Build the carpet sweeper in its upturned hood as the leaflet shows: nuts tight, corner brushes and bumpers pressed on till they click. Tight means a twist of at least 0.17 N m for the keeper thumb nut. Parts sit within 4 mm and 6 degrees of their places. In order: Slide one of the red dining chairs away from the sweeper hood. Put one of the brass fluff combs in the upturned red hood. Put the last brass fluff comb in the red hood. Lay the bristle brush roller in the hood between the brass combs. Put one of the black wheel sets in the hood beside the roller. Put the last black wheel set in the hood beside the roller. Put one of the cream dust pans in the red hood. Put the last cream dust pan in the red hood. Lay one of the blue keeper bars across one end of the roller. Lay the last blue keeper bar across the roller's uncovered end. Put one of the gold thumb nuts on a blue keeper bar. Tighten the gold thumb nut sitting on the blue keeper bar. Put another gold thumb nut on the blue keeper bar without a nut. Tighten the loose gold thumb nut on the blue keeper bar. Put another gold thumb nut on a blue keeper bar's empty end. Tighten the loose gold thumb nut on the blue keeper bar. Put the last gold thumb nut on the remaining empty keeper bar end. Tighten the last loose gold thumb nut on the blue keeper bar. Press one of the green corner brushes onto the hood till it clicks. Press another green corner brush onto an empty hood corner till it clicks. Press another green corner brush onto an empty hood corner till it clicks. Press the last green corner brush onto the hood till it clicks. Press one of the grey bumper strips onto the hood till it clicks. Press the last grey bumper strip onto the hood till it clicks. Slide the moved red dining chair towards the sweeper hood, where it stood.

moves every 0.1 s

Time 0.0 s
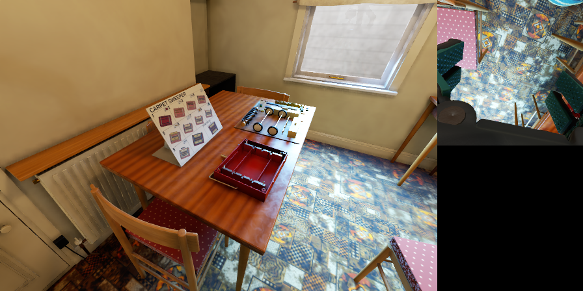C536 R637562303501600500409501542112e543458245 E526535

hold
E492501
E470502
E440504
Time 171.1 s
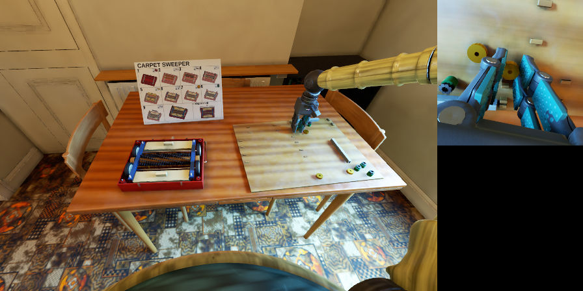C545 R592641422500600500400500505020e638529325 E492544

R474471493500507499500
R461476491500508500500
R452483489499507501500e480481507
R449490488499507500500e478484510
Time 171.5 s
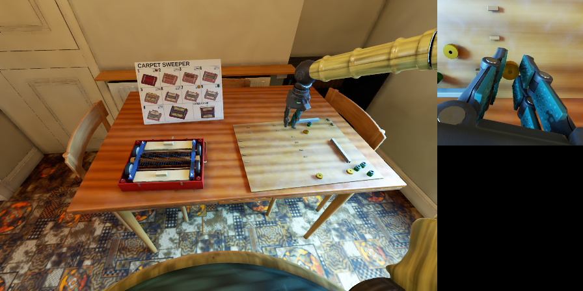C545 R577631418500600500401500516020e632520326 E492544

R449492488500507500500e476484510
R449493487500507501500e475484510
R449492487500507501500e473484511
R449493488500508501500e471484511
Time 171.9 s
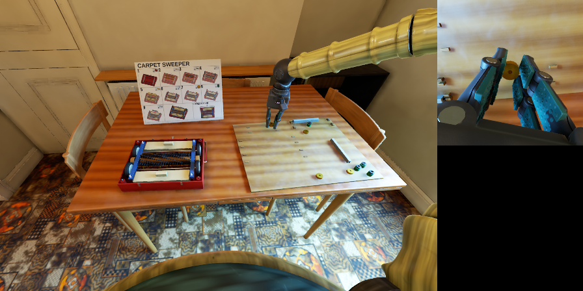C545 R555628413501600501404500527020e621513330 E492544

R448493487499508501500e469485511
R449493487499507500500e468486510
R449493487500507500500e467486510
R449493488500507501500e466487509
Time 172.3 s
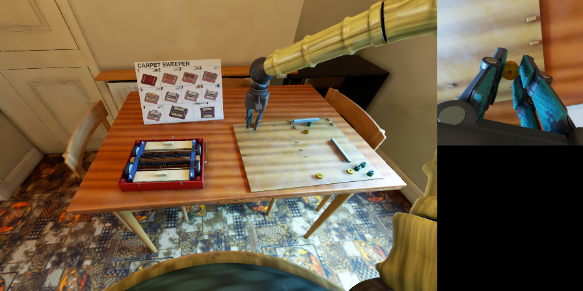C545 R532625407501600500408501538020e606506335 E492544

R449493488500507501500e465487508
R449493488500507501500e464488508
R449492487500508500500e462488507
R449493487500508500500e461490506
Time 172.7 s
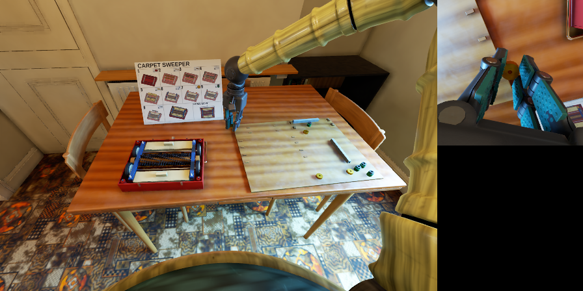C545 R510623401501600500413501549020e589500338 E492544

R448493487500507501500e461491505
R449493488500507501500e461492504
R450494488499507501500e460493503
R452498488499507501500e461495504
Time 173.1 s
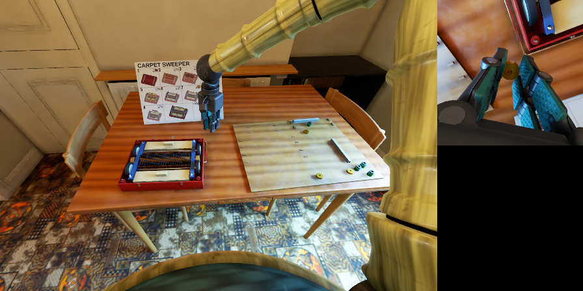C545 R487620395501600500419501558020e571496339 E492544

R455503489500506500500e462498504
R466511491500505500500e469503505
R478517494500504501500e478506506
R490517498e488506506
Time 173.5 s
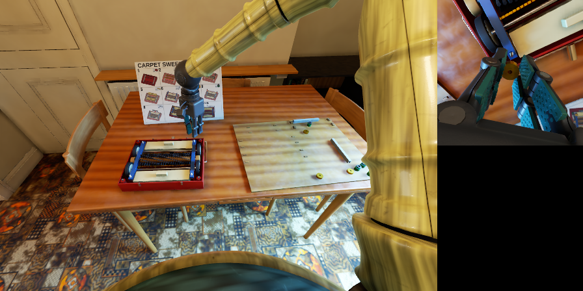C545 R472624391501600500424501565020e557496341 E492544

R498513500e495506505
R500506500e499503503
R500502499e500501501
hold
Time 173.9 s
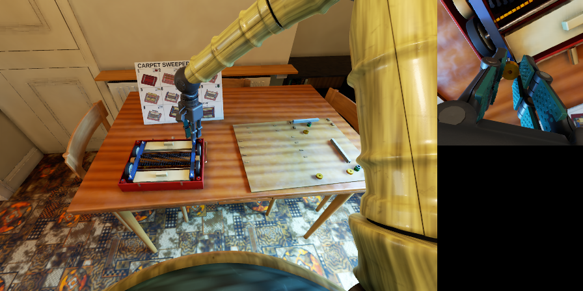C545 R471628391500600500424500565020e555498343 E492544

hold
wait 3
R501500500
hold
hold
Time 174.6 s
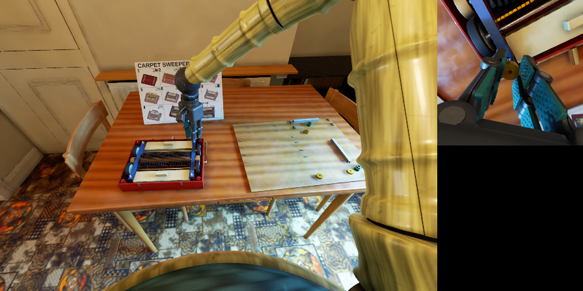C545 R472628391500600500424500565020e555498343 E492544

hold
R500500499
R499500496
R499500495
R499501497
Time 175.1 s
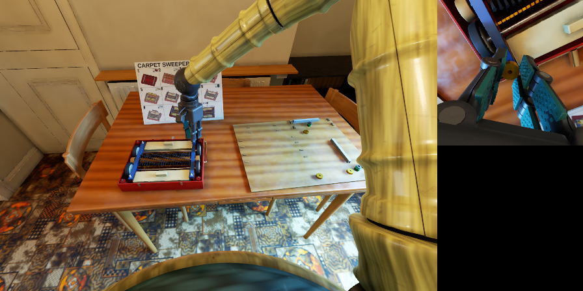C545 R471628390500600500424500565020e555498342 E492544

R500502499
R500504500
R500504500
R500504500
